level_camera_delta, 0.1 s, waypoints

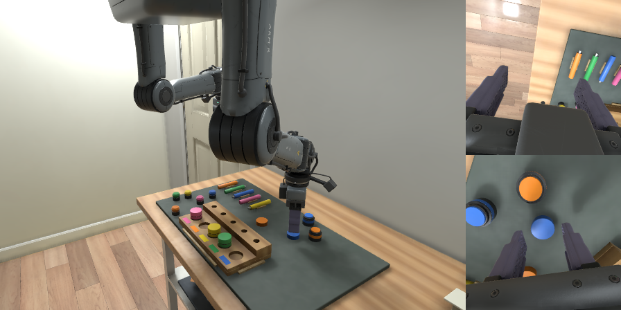R 171 468 769, 0 100 0, -23 0 -97, 50. L -39 307 1232, 0 100 0, 53 0 -85, 94. Base. Camera 527, 0 32 95, 100 1 0

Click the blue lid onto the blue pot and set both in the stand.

R500520500500500500500 L500500500 B500500500
